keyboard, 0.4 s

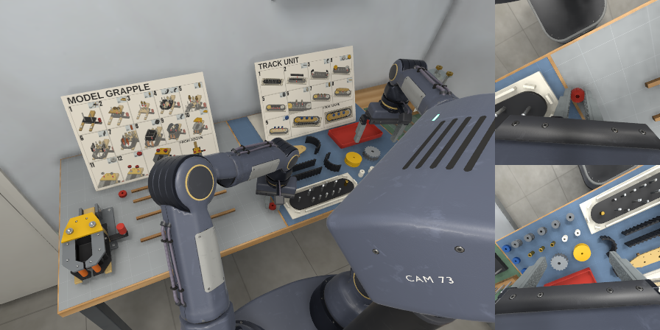R 427 588 676, 0 100 0, -100 0 -6, 110. L 105 735 515, 0 100 0, -99 0 12, 22. Base. Camera 749, 3 73 68, 100 -4 0

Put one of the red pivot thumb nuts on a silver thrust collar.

L> a8 r23 s3 q1 x22
